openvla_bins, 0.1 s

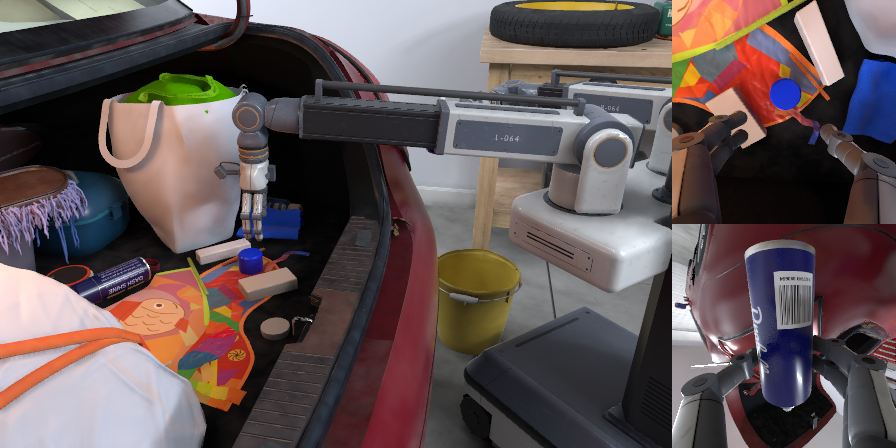R 280 -279 1544, -89 36 -28, 45 63 -63, 49, tips 0 -32 145, 12 34 147, -12 33 146. L -168 -5 1237, -1 87 49, 7 -49 87, 80, tips 0 49 145, 12 -48 147, -12 -48 147. Camera 1193, -2 -90 -43

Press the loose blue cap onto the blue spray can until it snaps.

128 128 128 128 128 128 68 128 128 128 128 128 128 128 128 128 124 131 131 126 129 129 163 128 128 128 128 128 128 128 128 128
